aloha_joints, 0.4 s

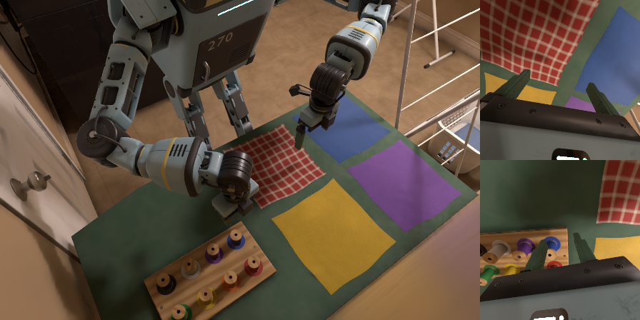R joints 79 51 -63 96 71 -93 38, 504 -318 880, 0 0 -100, -4 100 0, 51. L joints 112 13 -102 93 90 -79 79, 465 11 923, 0 0 -100, 0 100 0, 110. Torso joints 455. Base. Camera 791 -546 1645, -45 37 -81, 64 77 0
[1.946, 0.235, -1.772, 1.615, 1.579, -1.372, 1.378, 1.00, 1.376, 0.893, -1.107, 1.678, 1.238, -1.620, 0.660, 0.46, 0.455, 0.000, 0.000, 0.000]

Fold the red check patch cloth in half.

[1.943, 0.232, -1.773, 1.601, 1.581, -1.372, 1.367, 1.00, 1.378, 0.885, -1.109, 1.664, 1.236, -1.619, 0.653, 0.46, 0.455, -0.073, -0.024, 0.101]
